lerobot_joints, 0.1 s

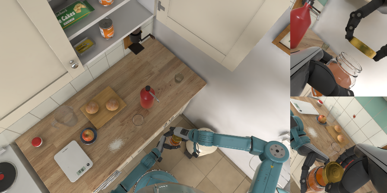R joints 89 37 -102 118 -116 46 -149, 391 -36 1160, 0 0 -100, 51 86 0, 53, tips 15 13 124, 22 81 126, 4 80 125. L joints 0 17 -42 99 11 -5 85, 389 -46 1066, 17 -97 -18, -98 -17 0, 63, tips 16 -6 125, 20 -89 128, 4 -78 125. Torso joints 525. Camera 181 155 2279, 37 0 -93, 3 -100 1
{"right_j1.pos": 88.9, "right_j2.pos": 37.0, "right_j3.pos": -101.6, "right_j4.pos": 117.8, "right_j5.pos": -115.8, "right_j6.pos": 46.2, "right_j7.pos": -149.2, "right_grip.pos": 55, "right_thumb_x.pos": 15.4, "right_thumb_y.pos": 13.1, "right_thumb_z.pos": 124.3, "right_index_x.pos": 22.0, "right_index_y.pos": 81.4, "right_index_z.pos": 125.5, "right_middle_x.pos": 3.8, "right_middle_y.pos": 80.1, "right_middle_z.pos": 125.0, "left_j1.pos": 0.3, "left_j2.pos": 17.0, "left_j3.pos": -42.0, "left_j4.pos": 98.6, "left_j5.pos": 11.2, "left_j6.pos": -4.8, "left_j7.pos": 84.7, "left_grip.pos": 65, "left_thumb_x.pos": 15.5, "left_thumb_y.pos": -6.2, "left_thumb_z.pos": 125.0, "left_index_x.pos": 20.0, "left_index_y.pos": -89.5, "left_index_z.pos": 128.3, "left_middle_x.pos": 4.1, "left_middle_y.pos": -78.2, "left_middle_z.pos": 125.0, "t1.pos": 524.7}

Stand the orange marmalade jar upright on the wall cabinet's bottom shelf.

{"right_j1.pos": 88.1, "right_j2.pos": 36.0, "right_j3.pos": -101.6, "right_j4.pos": 118.0, "right_j5.pos": -117.5, "right_j6.pos": 46.5, "right_j7.pos": -147.6, "right_grip.pos": 40, "right_thumb_x.pos": 18.8, "right_thumb_y.pos": 50.1, "right_thumb_z.pos": 114.2, "right_index_x.pos": 20.4, "right_index_y.pos": 55.3, "right_index_z.pos": 120.6, "right_middle_x.pos": 4.1, "right_middle_y.pos": 67.2, "right_middle_z.pos": 122.2, "left_j1.pos": 0.3, "left_j2.pos": 17.0, "left_j3.pos": -41.9, "left_j4.pos": 98.9, "left_j5.pos": 11.1, "left_j6.pos": -5.2, "left_j7.pos": 84.7, "left_grip.pos": 50, "left_thumb_x.pos": 19.3, "left_thumb_y.pos": -37.2, "left_thumb_z.pos": 122.0, "left_index_x.pos": 19.8, "left_index_y.pos": -76.4, "left_index_z.pos": 128.3, "left_middle_x.pos": 4.9, "left_middle_y.pos": -68.2, "left_middle_z.pos": 122.8, "t1.pos": 524.9}
